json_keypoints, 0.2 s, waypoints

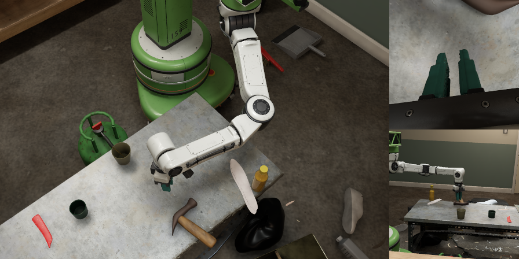R 560 -524 92, 11 -4 -99, 57 -81 10, 18. Camera 1039 -843 1367, -39 36 -85, 66 75 2
{"arm": {"points": [546.3, -519.9, 211.2, 549.1, -509.0, 90.2, 570.8, -539.9, 93.9]}}

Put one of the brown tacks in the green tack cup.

{"arm": {"points": [583.5, -528.1, 198.8, 601.3, -503.3, 81.2, 621.6, -535.3, 83.6]}}
